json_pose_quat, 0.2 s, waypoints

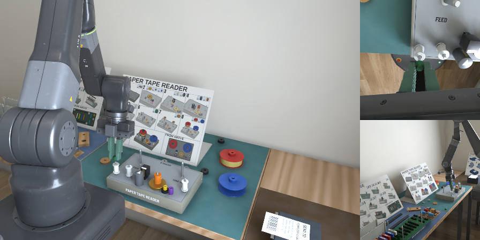R 355 46 863, -21 -4 -98, 17 -98 0, 14. Base. Camera -298 -470 1389, 82 36 -43, 42 -91 4
{"arm": {"position": [0.355, 0.046, 0.863], "rotation": [0.010, 0.990, 0.087, -0.107], "gripper": 0.014}, "base": [0.000, 0.000, 0.000]}

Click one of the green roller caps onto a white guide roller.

{"arm": {"position": [0.357, 0.046, 0.860], "gripper": 0.000}}
